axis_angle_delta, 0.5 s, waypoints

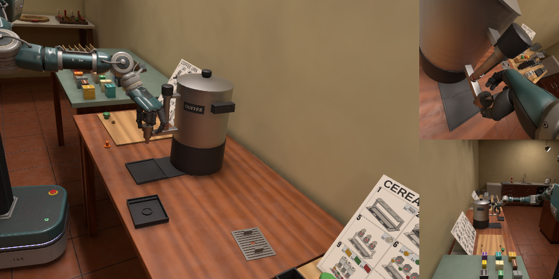R 571 -495 188, -1 0 -100, 81 -58 -1, 49, tips 10 12 124, 24 77 125, 7 76 125, -10 40 66, -21 39 60. Base. Camera 450 -1479 656, 29 85 -45, 96 -27 12

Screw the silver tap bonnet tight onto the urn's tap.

position: -1.8 1.6 0.0; rotation: 0.05 -0.52 0.85 0.5; gripper: 4.4; thumb: 0.5 0.5 0.0; index: 0.0 0.0 0.0; middle: 0.0 -0.1 0.0; ring: 0.0 0.0 0.0; little: 0.0 0.0 0.0
base: 0.0 0.0 0.2
